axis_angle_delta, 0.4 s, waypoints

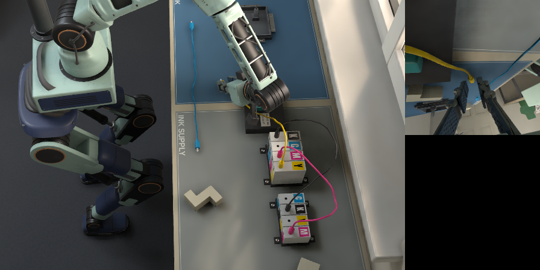R 422 -96 34, -23 70 -68, -95 -31 1, 24. Base. Camera 196 -1036 1275, 9 53 -84, 99 -16 0

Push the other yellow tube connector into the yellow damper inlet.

position: -0.1 0.4 -1.2; rotation: -0.56 -0.75 -0.35 0.1; gripper: 0.1
base: 0.0 0.0 0.0
